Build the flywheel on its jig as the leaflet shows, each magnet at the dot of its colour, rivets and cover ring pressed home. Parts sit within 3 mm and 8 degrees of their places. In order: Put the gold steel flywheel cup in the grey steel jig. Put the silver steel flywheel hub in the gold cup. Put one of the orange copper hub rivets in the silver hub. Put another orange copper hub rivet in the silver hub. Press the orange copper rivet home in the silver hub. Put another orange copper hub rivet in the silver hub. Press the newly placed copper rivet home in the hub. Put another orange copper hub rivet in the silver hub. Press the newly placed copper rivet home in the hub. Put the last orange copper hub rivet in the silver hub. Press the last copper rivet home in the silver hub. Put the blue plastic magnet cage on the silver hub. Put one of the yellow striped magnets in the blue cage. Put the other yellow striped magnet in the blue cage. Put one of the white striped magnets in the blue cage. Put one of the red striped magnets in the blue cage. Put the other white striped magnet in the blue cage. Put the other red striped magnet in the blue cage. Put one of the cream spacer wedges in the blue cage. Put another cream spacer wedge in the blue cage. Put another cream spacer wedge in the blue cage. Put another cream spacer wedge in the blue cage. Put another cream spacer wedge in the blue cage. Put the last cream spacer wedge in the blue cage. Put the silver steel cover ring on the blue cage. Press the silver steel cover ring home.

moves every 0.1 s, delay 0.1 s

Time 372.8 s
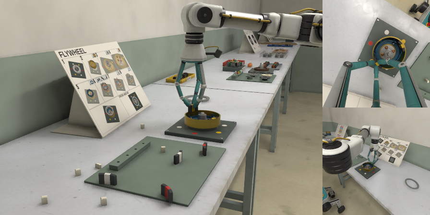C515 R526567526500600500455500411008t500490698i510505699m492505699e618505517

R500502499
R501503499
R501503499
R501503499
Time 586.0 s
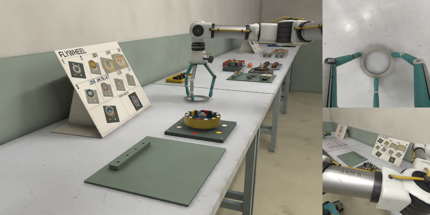C515 R540582622500600500401500489109t500439699i552530700m447530700e625511584

R498495503499500499500
R495493507498500499500
R492493510498500498500
R491496510498500498500
R490497510498500498500
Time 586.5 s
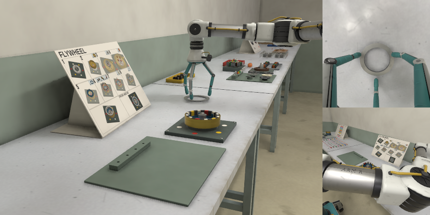C515 R539581623501600498401501489109t500439699i552530700m447530700e621510583

R490498510497500498500
R490498511497500498500
R491498509498500498500
R495499505
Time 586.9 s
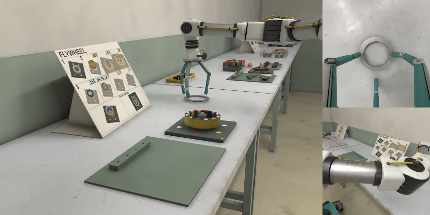C515 R535580628504600494401503489109t500439699i552530700m447530700e610509579

hold
hold
hold
R501498498500500500500
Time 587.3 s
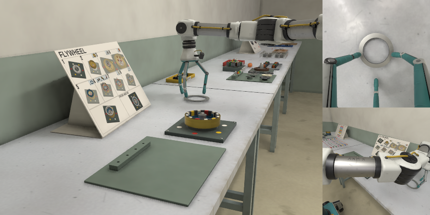C515 R534580629505600493401504489109t500439699i552530700m447530700e604509576

hold
hold
hold
Rt500489500i511507499m517491499
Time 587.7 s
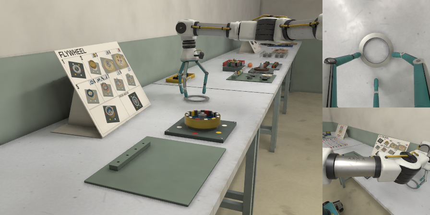C515 R534580629505600493401505489109t500439699i552530700m447530700e603508576

Rm516491500
Rt500490500i510506499m514492500
Rt500492501i506503501m511494501
Rt500493501i505503501m511494501
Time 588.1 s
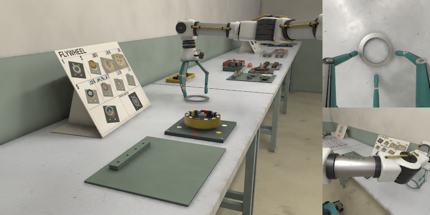C515 R534580629505600493401505489112t500429699i562536699m462522700e603508576

Rt500493500i505503500m511494500
Rt500491500i506503500m511493500
Rt500492499i506503500m512493499
Ri505503500
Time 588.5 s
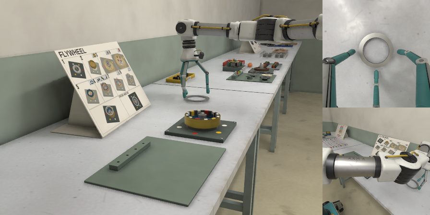C515 R534580629505600493401505489115t500418700i570541700m476514700e603508576

hold
hold
Ri501500500
hold
hold
R502498497
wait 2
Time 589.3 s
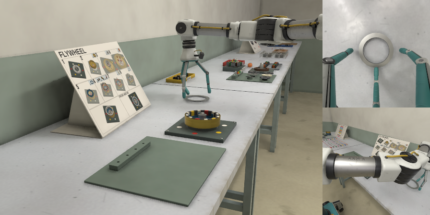C515 R534580629505600493401505489116t500413699i576544700m485509700e603508576

hold
R502499497
R503500497
R504501497
R504502497
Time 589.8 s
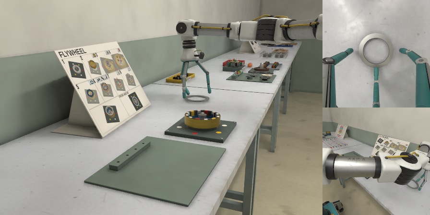C515 R534581629505600493401505489116t500413699i576544700m485509700e604509576

R503502497
R502502497
R501501497
R501502497
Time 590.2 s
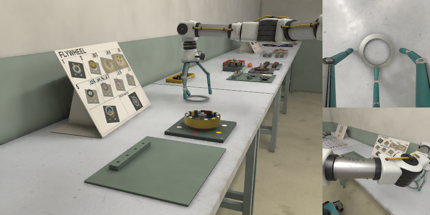C515 R535582629505600493401504489116t500413699i576544700m485509699e605509577

hold
R501503498
hold
R501503498
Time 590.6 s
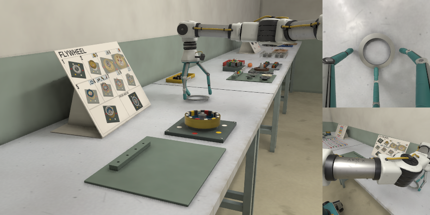C515 R535582629505600493401504489115t500413699i576544700m485508699e605510577

hold
hold
hold
hold
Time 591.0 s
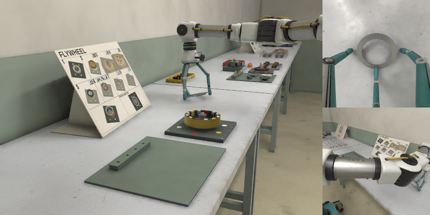C515 R534583629505600493401504489116t500413699i576544700m484509699e605510577

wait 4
R502500497499500501500
hold
R502499498499500502500
R501499498499500501500
hold
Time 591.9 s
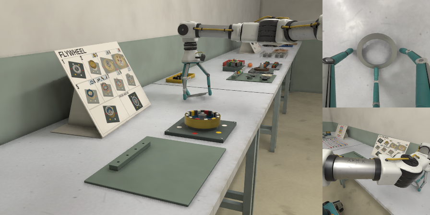C515 R535583629504600493401503489116t500413699i576544700m485509699e606510577

R501500497
hold
hold
hold
